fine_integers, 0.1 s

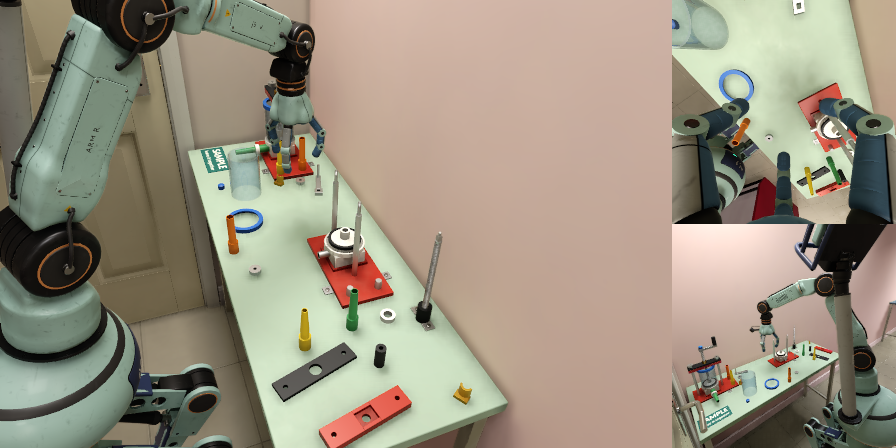R 435 231 202, 1 0 -100, 50 -87 0, 89, tips 0 -52 147, 45 26 146, -46 26 147. Base. Camera 158 -691 741, 31 73 -60, 93 -36 3
43505,23117,20223,30324,8098,87,8867,0,-5215,14659,4547,2613,14632,-4558,2587,14673,0,0,0

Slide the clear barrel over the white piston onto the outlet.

41465,28046,18875,30391,8119,87,8928,0,-5240,14659,4585,2623,14632,-4595,2597,14674,14,1,0
